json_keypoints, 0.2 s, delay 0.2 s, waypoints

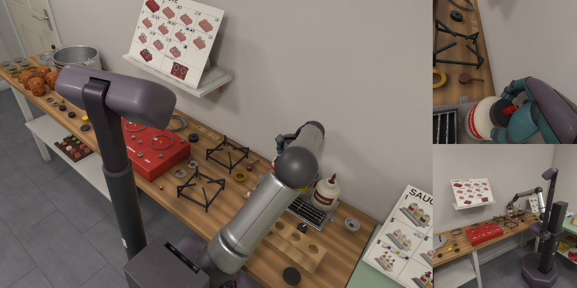R 629 100 134, -1 -2 -100, 63 78 -2, 59, tips 15 10 124, 24 84 125, 6 84 126, -10 40 66, -22 39 59. Base. Camera -252 -216 942, 61 46 -65, 63 -77 5
{"arm": {"points": [630.5, 102.6, 253.8, 604.5, 69.2, 134.8, 653.9, 130.6, 132.9], "thumb": [15.2, 9.8, 124.4], "index": [24.0, 83.5, 125.4], "middle": [6.4, 83.8, 125.7], "ring": [-10.1, 40.2, 65.7], "little": [-21.5, 39.4, 59.3]}, "base": [0.0, 0.0, 0.000]}

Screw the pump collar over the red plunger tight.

{"arm": {"points": [630.5, 99.0, 256.5, 630.1, 63.9, 136.7, 631.2, 132.9, 136.3], "thumb": [15.2, 14.3, 124.4], "index": [24.0, 79.0, 125.4], "middle": [6.4, 79.3, 125.7], "ring": [-10.2, 39.5, 65.3], "little": [-20.8, 39.4, 58.3]}, "base": [0.0, -0.6, 0.000]}
